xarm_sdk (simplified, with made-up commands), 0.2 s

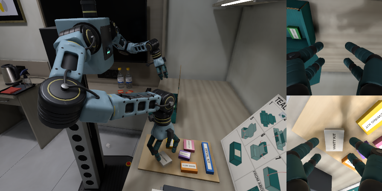R 370 -347 911, 5 -9 -100, 84 54 0, 56, tips 18 -36 131, 19 36 131, -19 36 131, -19 -36 131. L 426 230 1011, 37 -5 -93, 14 99 0, 40, tips 19 28 131, 19 -28 131, -19 -28 131, -19 28 131. Base. Camera 311 -790 1389, -3 89 -46, 100 2 -2
right.set_servo_cartesian([370.0, -347.2, 910.7, -179.7, 5.7, 122.4])
right.set_gripper_position(428)
right.move_thumb(18.4, -36.3, 131.4)
right.move_index(18.6, 36.1, 131.0)
right.move_middle(-18.6, 35.9, 131.1)
right.move_ring(-18.6, -36.1, 130.6)
left.set_servo_cartesian([425.6, 230.4, 1011.3, -179.8, 21.9, 172.1])
left.set_gripper_position(302)
left.move_thumb(18.7, 27.9, 130.9)
left.move_index(18.6, -28.1, 130.8)
left.move_middle(-18.6, -27.8, 131.1)
left.move_ring(-18.6, 28.0, 131.2)
base.move(0.0, 0.0, 0.0)

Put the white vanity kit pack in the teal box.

right.set_servo_cartesian([369.3, -348.5, 887.1, -179.8, 5.8, 122.4])
right.set_gripper_position(433)
right.move_index(18.6, 37.1, 131.0)
right.move_middle(-18.6, 36.5, 131.1)
right.move_ring(-18.6, -36.4, 130.7)
left.set_servo_cartesian([425.8, 230.4, 1011.2, -179.7, 21.9, 172.1])
left.set_gripper_position(301)
left.move_thumb(18.7, 27.1, 130.8)
left.move_index(18.6, -27.6, 130.6)
left.move_middle(-18.6, -27.7, 131.1)
left.move_ring(-18.6, 27.7, 131.3)
base.move(-0.1, 0.0, 0.0)
